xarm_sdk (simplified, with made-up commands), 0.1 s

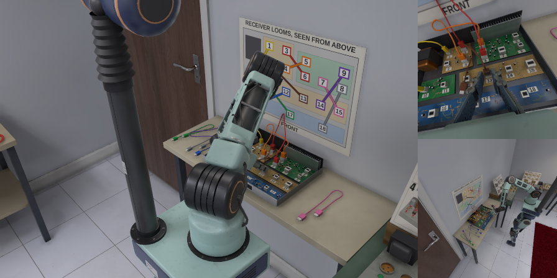R 520 311 50, 70 1 -71, 1 -100 0, 22. Base. Camera -393 -520 991, 52 65 -55, 75 -66 -6
arm.set_servo_cartesian([519.8, 310.6, 50.3, 179.8, -44.8, 0.8])
arm.set_gripper_position(135)
base.move(0.0, 0.0, 0.0)

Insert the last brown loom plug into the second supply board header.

arm.set_servo_cartesian([518.8, 310.7, 53.3, 179.9, -44.6, 0.7])
arm.set_gripper_position(183)
base.move(-0.1, 0.0, 0.0)
